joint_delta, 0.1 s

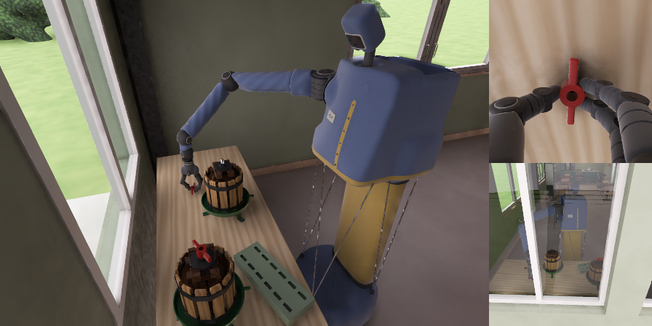R joints 86 54 -123 81 -54 3 -42, 756 -558 28, -1 0 -100, -94 34 1, 24, tips 0 -24 176, 15 22 177, -15 22 178. Torso joints 777. Base. Camera 890 893 1095, -27 -80 -54, -94 34 -4

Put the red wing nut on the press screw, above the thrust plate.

R501500500500499500500485t500528488i500480492m500479492 B500500500
